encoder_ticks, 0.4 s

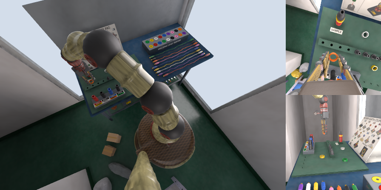R joints -27 30 22 75 0 52 8, 637 306 1000, 1 1 -100, 31 -95 -1, 30. Torso joints 268. Camera 32 167 1736, 36 -20 -91, -48 -88 1
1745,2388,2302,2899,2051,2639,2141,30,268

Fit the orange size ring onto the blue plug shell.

1765,2231,2349,3062,2051,2594,2074,21,268
